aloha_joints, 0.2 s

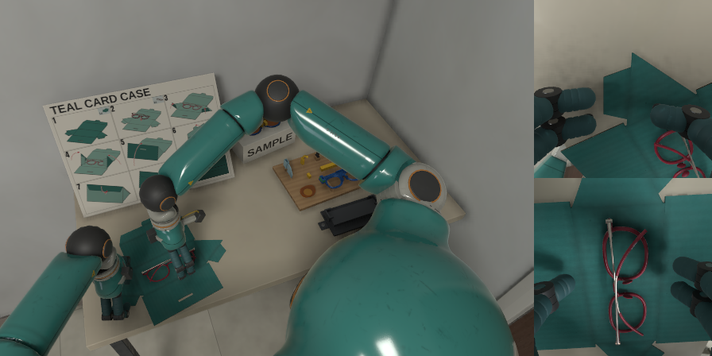R joints 137 30 -104 87 -65 66 99, 475 69 31, -2 2 -100, -93 36 2, 81, tips 0 -50 146, 12 49 146, -12 49 146. L joints 119 75 -93 111 -82 72 9, 501 204 23, 3 -5 -100, 63 -78 6, 40, tips 0 29 130, 12 -28 130, -12 -28 130. Torso joints 363. Base. Camera 53 318 852, 37 -54 -76, -80 -60 3
[2.083, 1.305, -1.626, 1.929, -1.433, 1.252, 0.154, 0.32, 0.000, 0.029, 0.130, 0.012, -0.028, 0.130, -0.012, -0.028, 0.130, 2.399, 0.517, -1.814, 1.527, -1.140, 1.154, 1.727, 0.64, 0.000, -0.050, 0.146, 0.012, 0.049, 0.146, -0.012, 0.049, 0.146, 0.363, 0.000, 0.000, 0.000]

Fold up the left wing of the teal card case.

[2.071, 1.303, -1.629, 1.929, -1.444, 1.242, 0.155, 0.32, 0.000, 0.029, 0.130, 0.012, -0.028, 0.131, -0.012, -0.028, 0.131, 2.399, 0.514, -1.811, 1.515, -1.137, 1.161, 1.720, 0.65, 0.000, -0.050, 0.145, 0.012, 0.049, 0.146, -0.012, 0.049, 0.147, 0.363, 0.000, 0.000, 0.000]
